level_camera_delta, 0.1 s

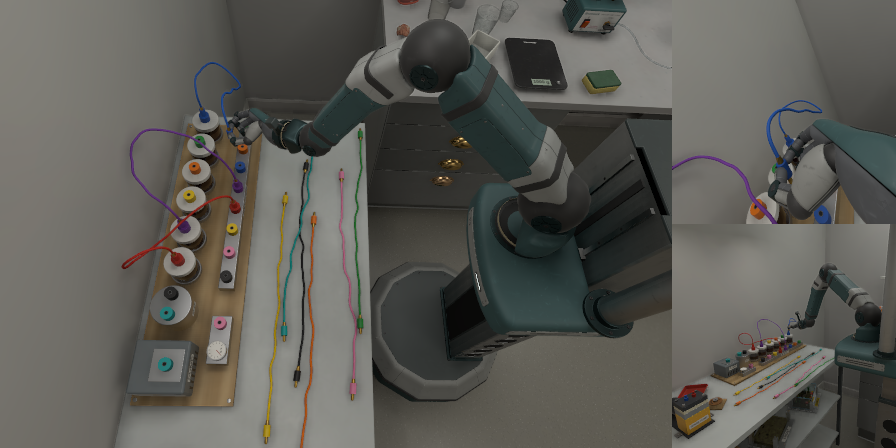R -214 805 618, -89 38 -23, -20 13 97, 2, tips 19 36 106, 18 61 107, 6 45 63. Base. Camera 994, 5 90 44, 100 -6 0

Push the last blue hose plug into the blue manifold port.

R501559501511498510498t500513491i502487493m500500500 B500500500
